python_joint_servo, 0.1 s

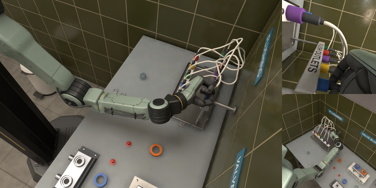R joints 24 32 76 68 -57 -131, 844 -148 1067, 93 -14 -34, 22 95 23, 0, tips 16 48 123, 24 69 132, 8 54 76, -14 52 68. Torso joints 679. Base. Camera 521 -584 1770, 4 55 -83, 100 -7 0
arm.servo_j([0.424, 0.551, 1.323, 1.195, -0.998, -2.282])
arm.gripper.move(0.000)
arm.move_thumb(0.016, 0.048, 0.123)
arm.move_index(0.024, 0.069, 0.132)
arm.move_middle(0.008, 0.054, 0.076)
arm.move_ring(-0.014, 0.052, 0.068)
torso.move(0.679)
base.move(0.000, 0.000, 0.000)

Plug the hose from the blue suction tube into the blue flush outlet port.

arm.servo_j([0.418, 0.534, 1.364, 1.171, -1.007, -2.251])
arm.move_thumb(0.023, 0.048, 0.125)
arm.move_index(0.026, 0.063, 0.126)
arm.move_middle(0.008, 0.053, 0.080)
arm.move_ring(-0.014, 0.051, 0.074)
base.move(0.000, 0.000, -0.001)
